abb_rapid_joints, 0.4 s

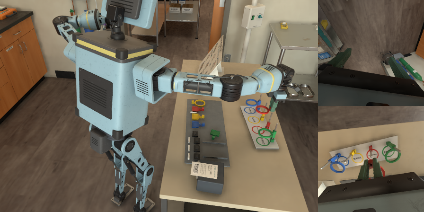R joints 105 74 -95 52 91 -90 -149, 411 -705 167, -2 0 -100, -80 -60 1, 13. L joints 138 79 -113 130 91 -101 52, 336 401 246, 8 22 -97, -6 97 21, 110. Torso joints 500. Base. Camera -784 -903 992, 62 50 -60, 62 -79 -1
T_ROB_R: MoveAbsJ [105.4,73.9,-94.8,52.3,91.3,-90.4,-148.7], vmax, fine, tool0;
T_ROB_R: g_MoveTo 12.6;
T_ROB_L: MoveAbsJ [137.5,78.6,-113.4,129.9,90.7,-101.2,51.6], vmax, fine, tool0;
T_ROB_L: g_MoveTo 110.0;
Set_torso [499.8];
Set_base [0.0,0.0,0.0];

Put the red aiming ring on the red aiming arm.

T_ROB_R: MoveAbsJ [103.3,73.3,-94.6,50.1,91.9,-87.6,-149.7], vmax, fine, tool0;
T_ROB_R: g_MoveTo 0.3;
T_ROB_L: MoveAbsJ [137.6,78.6,-113.4,130.0,90.7,-101.3,51.6], vmax, fine, tool0;
Set_base [0.2,0.1,0.0];
